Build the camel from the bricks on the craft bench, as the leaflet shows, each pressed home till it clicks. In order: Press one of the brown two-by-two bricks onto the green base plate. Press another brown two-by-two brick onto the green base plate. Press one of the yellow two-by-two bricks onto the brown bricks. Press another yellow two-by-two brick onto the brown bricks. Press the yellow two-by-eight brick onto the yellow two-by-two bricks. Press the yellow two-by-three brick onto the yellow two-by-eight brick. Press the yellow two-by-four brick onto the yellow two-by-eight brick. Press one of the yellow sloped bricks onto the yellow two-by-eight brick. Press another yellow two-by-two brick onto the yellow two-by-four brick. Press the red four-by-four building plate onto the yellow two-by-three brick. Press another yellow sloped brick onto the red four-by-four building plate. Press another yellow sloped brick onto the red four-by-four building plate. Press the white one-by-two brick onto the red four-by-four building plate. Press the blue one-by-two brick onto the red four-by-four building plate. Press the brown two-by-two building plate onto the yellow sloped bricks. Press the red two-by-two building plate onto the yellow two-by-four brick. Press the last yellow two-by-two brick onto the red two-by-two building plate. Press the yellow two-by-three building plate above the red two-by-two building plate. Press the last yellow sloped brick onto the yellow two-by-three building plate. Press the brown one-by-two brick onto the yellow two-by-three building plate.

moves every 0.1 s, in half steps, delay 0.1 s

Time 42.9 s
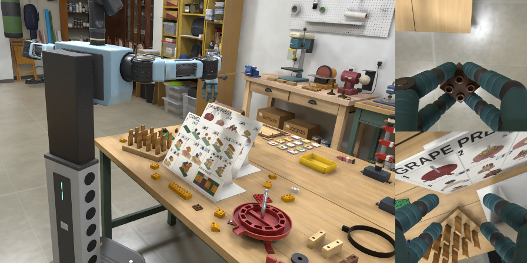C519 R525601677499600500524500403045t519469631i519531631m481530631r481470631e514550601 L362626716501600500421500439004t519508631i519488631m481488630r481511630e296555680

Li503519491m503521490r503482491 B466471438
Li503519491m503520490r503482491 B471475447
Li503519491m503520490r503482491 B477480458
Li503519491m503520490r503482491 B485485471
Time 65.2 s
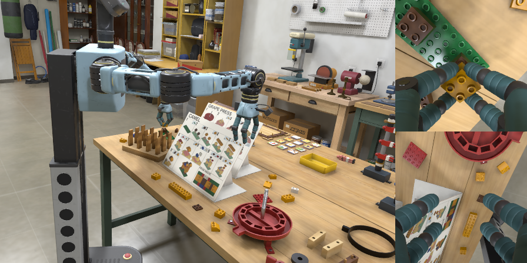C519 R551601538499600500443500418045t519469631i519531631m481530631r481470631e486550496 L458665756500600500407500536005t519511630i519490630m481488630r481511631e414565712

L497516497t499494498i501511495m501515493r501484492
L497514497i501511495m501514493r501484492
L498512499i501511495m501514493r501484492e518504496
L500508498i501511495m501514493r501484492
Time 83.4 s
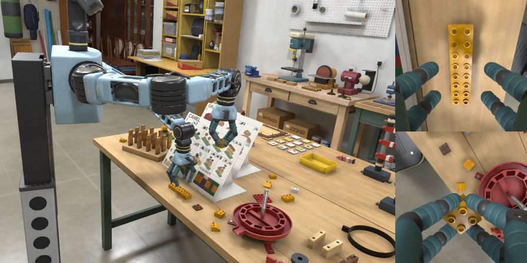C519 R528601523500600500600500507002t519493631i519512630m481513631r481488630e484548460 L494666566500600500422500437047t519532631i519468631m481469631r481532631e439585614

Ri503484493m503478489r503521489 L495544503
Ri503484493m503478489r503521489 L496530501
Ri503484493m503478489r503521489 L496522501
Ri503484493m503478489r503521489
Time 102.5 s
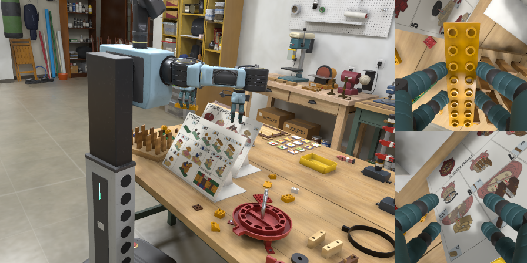C519 R558613634500600500512500599047t519469631i519532631m481532631r481468631e559552560 L497613684500600500461500408025t519521630i519480631m481480631r481521631e421562711

B506469433
B505473439
B505478450
B503484465
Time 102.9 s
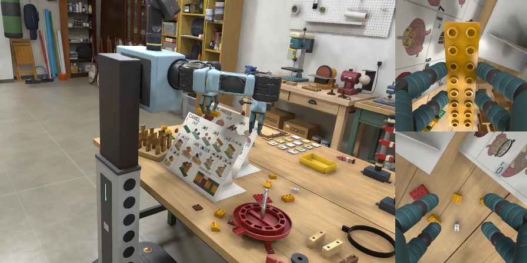C519 R575614602500600500531500595047t519469631i519532631m481532631r481468631e561552530 L525613663500600500444500417025t519521630i519480631m481480631r481521631e456562705

B502492482
hold
hold
hold
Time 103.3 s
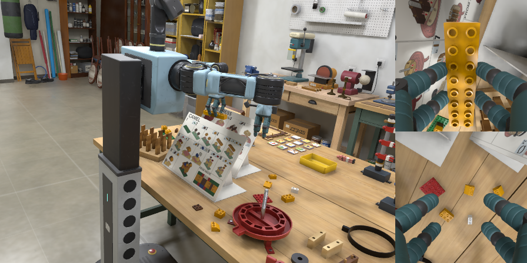C519 R578614594500600500535500594047t519469631i519532631m481532631r481468631e560552520 L530613658500600500440500420025t519521630i519480631m481480631r481521631e467562701

Lt499482494m500531484
hold
hold
hold
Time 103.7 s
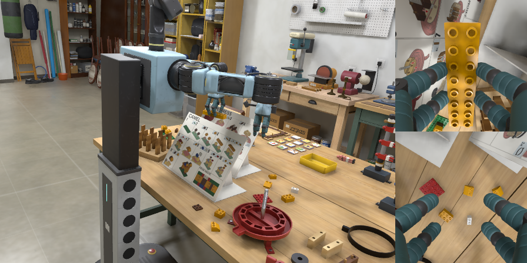C519 R578614594500600500535500594047t519469631i519532631m481532631r481468631e560552520 L530613658500600500440500420025t518521631i519480630m481480631r481521631e467562701

hold
L495498503
R500492498 L492492508
R504488493 L484486518
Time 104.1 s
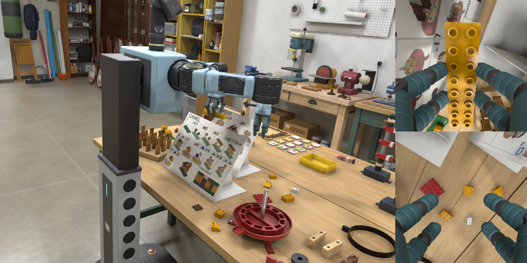C519 R578613594500600500535500594047t519469631i519532631m481532631r481468631e560552520 L530613658500600500440500420025t518521631i519480630m481480631r481521631e467562701

R513490485500498500500 L463486550500502500500
R522496478500496500500 L439494582500504500500
R532508470500492500500 L418512614500510500500
R540520462500486500500 L405530634500516500500
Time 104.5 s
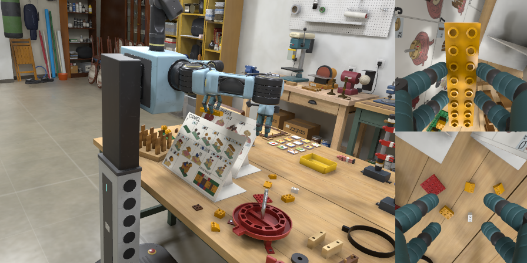C519 R581612592500600500534500594047t519469631i519532631m481532631r481468631e560552518 L525612667501600500439500420025t518521631i519480630m481480631r481521631e460562705

R550542453500476498500 L400548641500524500500e357500540
R555562448500464498500 L398560640500528502500
R560578442500454498500 L399568637500532502500
R560586442500448500500 L401574637500532502500
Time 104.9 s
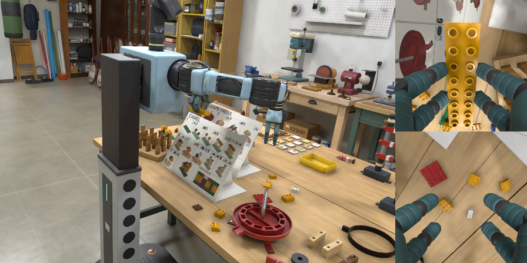C519 R589620585500600500521500598047t519469631i519532631m481532631r481468631e558554515 L509619689501600499430500429025t518521631i519480630m481480631r481521631e438562712

R558592443500446498500 L403578636500534502500
R557594445500444498500 L403580636502534500500
R557594445500444498500 L403580634502534500500
R555594448500446498500 L403580634502532500500
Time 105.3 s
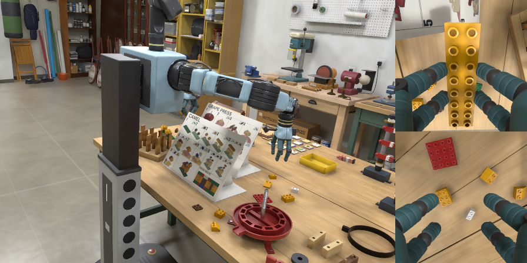C519 R598634576499600500491500600047t519469631i519532631m481532631r481468631e557557514 L494632711501600499418500443025t518521631i519480630m481480631r481521631e420563712

R550592451500452498500e512520526 L403580634502530500500
R544588459500460498500 L406582631502526500500
R535580467500470498500 L417586617502520501500
R527572475500480498500 L430586595502514501500
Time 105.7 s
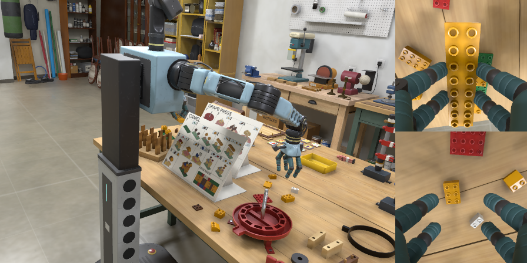C519 R607649568499600500465500594047t519469631i519532631m481532631r481468631e559560518 L479645733501600499410500457025t518521631i519480630m481480631r481521631e411563710

R517562484500488498500 L453576563
R508548490 L473560533
R503532495 L491538513
hold
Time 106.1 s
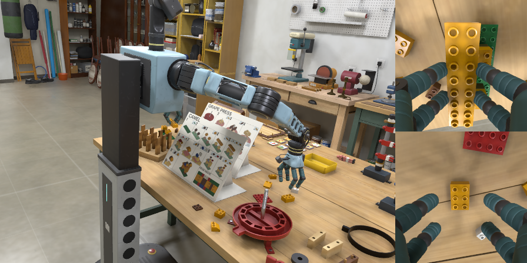C519 R610659566499600500459500591047t519469631i519532631m481532631r481468631e560564522 L472657743500600499408500461025t518521631i519480630m481480631r481521631e412567710

hold
R498500499
hold
hold
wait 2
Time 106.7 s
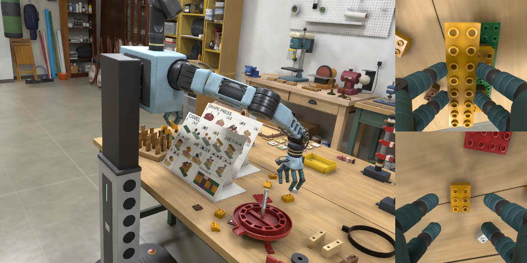C519 R610661566500600500459500591047t519469631i519532631m481532631r481468631e560565523 L472659743500600500408500461025t518521631i519480630m481480631r481521631e413568710

R500498498 L501500496
hold
hold
R500498498
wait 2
R502522500 L486498501
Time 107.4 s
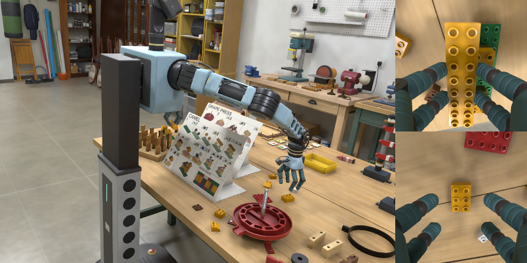C519 R610660566500600500459500591047t519469631i519532631m481532631r481468631e560565523 L472659743500600500408500461025t518521631i519480630m481480631r481521631e413568710

R504546501 L476500504
R505562503 L466500506
R505562503501502498500 L463502507500498498500
R502554501 L463500507
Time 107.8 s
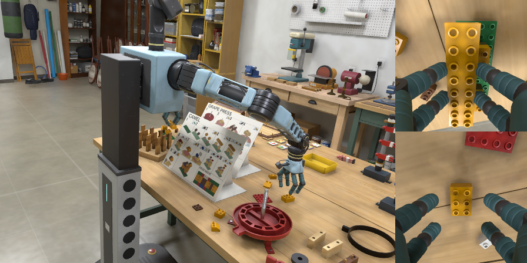C519 R611666566500600500459500591047t519469631i519532631m481532631r481468631e561568526 L469659744500600500408500461025t518521631i519480630m481480631r481521631e411567710

R500542498 L463502507
R498530499500500500500 L472506505
R498522499 L484512502
L494516499
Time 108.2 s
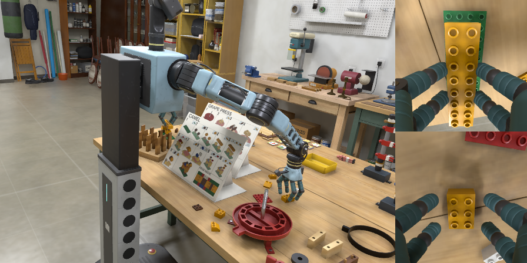C519 R611674566500600500460500591047t519469631i519532631m481532631r481468631e561573530 L464660745501600500408501460025t518521631i519480630m481480631r481521631e407566709

L498516499
L498514499
L498512499
L500508498
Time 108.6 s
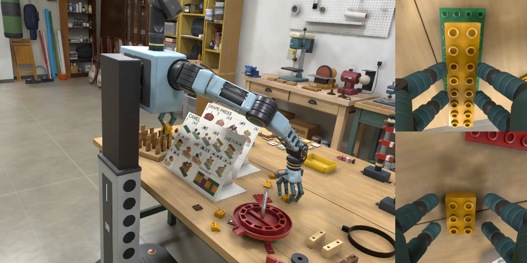C519 R611675566500600500459500591047t519469631i519532631m481532631r481468631e561574531 L463662745501600500408501460025t518521631i519480630m481480631r481521631e408567709

L500508498
L500508498
L498512499
L498518499e515504505
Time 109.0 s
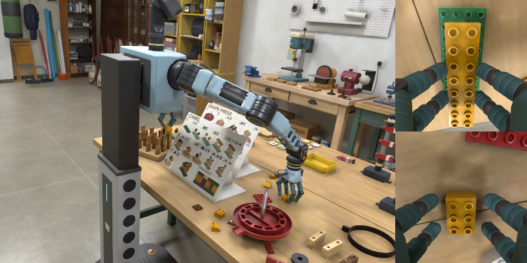C519 R611675566500600500459500591047t519469631i519532631m481532631r481468631e561574531 L463664745501600500408501460025t518521631i519480630m481480631r481521631e409568709

L498526499
L498526499t501482494i499531484m499531483r499469485
hold
Lt500479491i500531485m500531485r500468484
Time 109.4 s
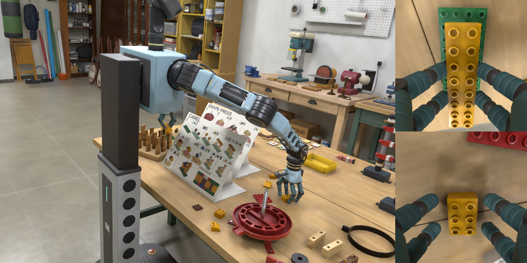C519 R611676566500600500459500591047t519469631i519532631m481532631r481468631e561574531 L463665745501600500408501460025t518521631i519480630m481480630r481521631e410568709

Lt500478490i500532484m500532484r500467483
hold
Lt500476490i500535481m500535481r500464481
Lt500474489i500538478m500538478r500461478
R499498504 Lt500473487i500539476m500540476r500460476
